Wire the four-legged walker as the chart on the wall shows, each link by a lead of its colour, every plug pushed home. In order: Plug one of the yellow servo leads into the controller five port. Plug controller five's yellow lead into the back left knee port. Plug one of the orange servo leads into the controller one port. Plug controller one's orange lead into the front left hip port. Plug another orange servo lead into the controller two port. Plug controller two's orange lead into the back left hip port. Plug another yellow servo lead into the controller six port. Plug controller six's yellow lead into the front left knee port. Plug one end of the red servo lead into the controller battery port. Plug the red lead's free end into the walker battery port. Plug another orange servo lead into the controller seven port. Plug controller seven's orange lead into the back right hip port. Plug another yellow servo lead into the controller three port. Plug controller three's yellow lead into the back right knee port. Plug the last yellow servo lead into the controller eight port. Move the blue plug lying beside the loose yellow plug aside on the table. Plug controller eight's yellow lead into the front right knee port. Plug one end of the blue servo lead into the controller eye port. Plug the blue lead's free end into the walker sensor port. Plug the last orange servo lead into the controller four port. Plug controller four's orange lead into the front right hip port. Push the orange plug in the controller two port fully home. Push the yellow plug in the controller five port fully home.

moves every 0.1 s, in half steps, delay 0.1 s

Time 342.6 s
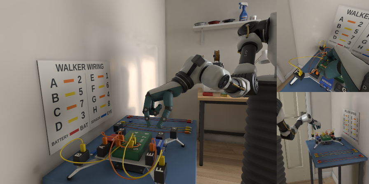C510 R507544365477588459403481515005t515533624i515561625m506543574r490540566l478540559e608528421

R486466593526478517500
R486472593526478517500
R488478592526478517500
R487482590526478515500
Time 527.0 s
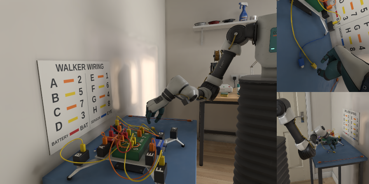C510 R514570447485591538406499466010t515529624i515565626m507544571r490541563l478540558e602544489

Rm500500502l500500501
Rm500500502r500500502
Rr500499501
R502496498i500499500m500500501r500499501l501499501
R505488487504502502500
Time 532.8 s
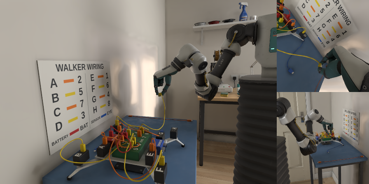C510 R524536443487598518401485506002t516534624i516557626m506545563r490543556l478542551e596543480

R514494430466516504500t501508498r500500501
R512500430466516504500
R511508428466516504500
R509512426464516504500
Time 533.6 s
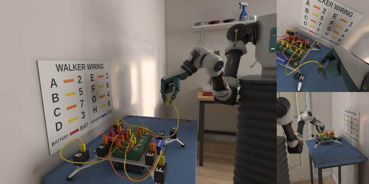C510 R527541409479594472407490536002t516534625i516557626m507545563r490543557l478542552e613546453

R511550422466514504500
R509556439472512503500
R507552459482508502500t501510497m500500501l501500500
R506536479490504501500i501492498
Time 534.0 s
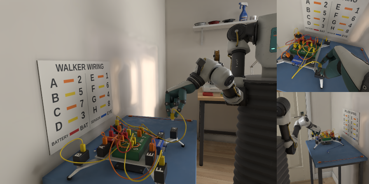C510 R528551396475587457411496545002t516534625i516557626m507545564r490543557l478542552e620546449

R503518494
Rt501509497
hold
hold
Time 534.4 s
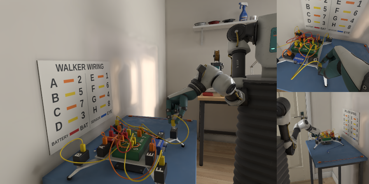C510 R529555395474586455411497546002t516535624i516558627m507545564r490543557l478542552e622547449

hold
R504502502502496504500
R504508503503492506500
R504512503503490506500
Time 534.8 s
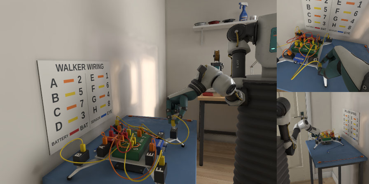C510 R529555395474586456410495544002t516535624i516558627m507545564r490543557l478542552e623547450

R502510504503490506500
R504512503
R504510503
R504506503
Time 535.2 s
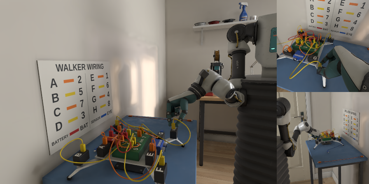C510 R529558396474585455408492539002t516535624i516558627m507545564r490543557l478542552e624549453

R505504505
Ri502488496
Rt500510497i502487495m500500499
Rt500512496i502485495r500500499
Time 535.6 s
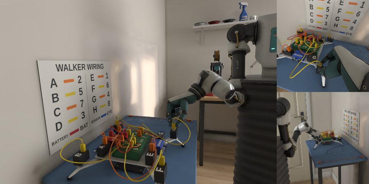C510 R529559396473585455408492539002t516534624i516557626m507545564r490543557l478542552e625549454

R502500500t501514495l500500499
Rt501516495i503484494m500500499
Rt502525490i505474488
Rt503533484i507465481
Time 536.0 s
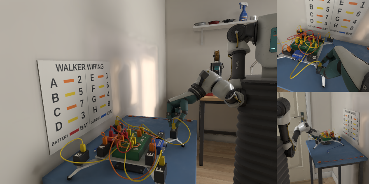C510 R529559396473585455408492539001t516535624i516557626m507545563r490543556l478542551e625549454

R502500502500498498500t504534483
R500502502499494494500
R500504502499494494500i507465481
R502504500500494496500t503533484
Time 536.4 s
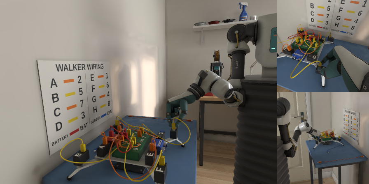C510 R529559397476586454407494537000t517536624i516557626m507545563r490543556l478542551e624549455

hold
R504506500
R504508498500498498500
hold
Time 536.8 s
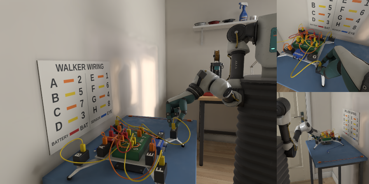C510 R529559397478586453406495535000t517536624i516557626m507545563r490543556l478542551e623549456

hold
R504508500
hold
hold
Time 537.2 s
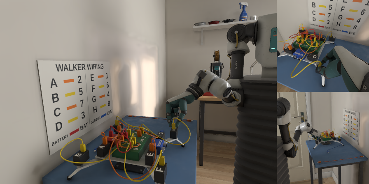C510 R529559397478585453406495534000t517536624i516557626m507545563r490543556l478542551e623549456

hold
R502510498
R502512498502498498500
R504514498
R504516498
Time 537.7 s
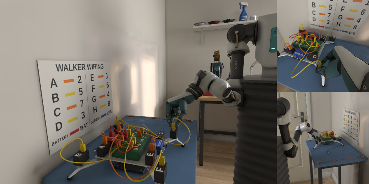C510 R529559397479585453406495534000t517536624i516557626m507545563r490543556l478542551e623549457

R504516498
R504516498502498498500
hold
hold
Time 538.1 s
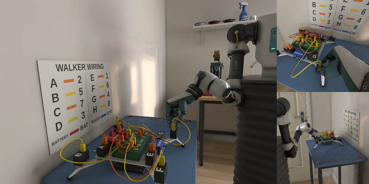C510 R529560397479585452406495533000t517536624i516557626m507545563r490543556l478542551e623549457

R503514496502500498500t501532484i507464480
hold
R503516496502498498500
R504518498502496498500
